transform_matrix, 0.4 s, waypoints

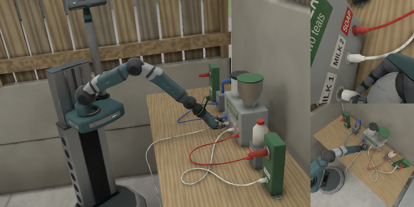R 602 534 877, 13 89 -44, 66 -41 -63, 0, tips 18 38 124, 16 60 125, 7 45 63. Base. Camera 1619 -731 1780, -71 56 -42, 65 75 -11
matrix: 0.736 0.664 0.131 0.602 0.210 -0.408 0.888 0.534 0.643 -0.627 -0.440 0.877; gripper: 0.000; thumb: 0.018 0.038 0.124; index: 0.016 0.060 0.125; middle: 0.007 0.045 0.063
base: 0.000 0.000 0.000

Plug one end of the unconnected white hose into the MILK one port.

matrix: 0.734 0.666 0.132 0.605 0.209 -0.406 0.889 0.541 0.647 -0.625 -0.437 0.878; thumb: 0.021 0.068 0.108; index: 0.022 0.028 0.109
